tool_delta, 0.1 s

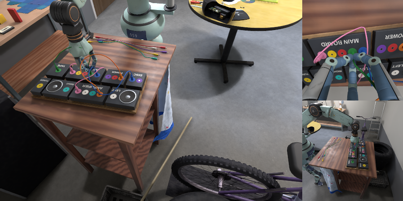R -313 528 636, 0 100 0, 65 0 -76, 0, tips 0 -6 146, 8 4 146, -7 4 146. Base. Camera 1478, -4 77 63, 100 5 0

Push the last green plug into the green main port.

R501499506500500500531t500524484i470483475m531482473 B500500500
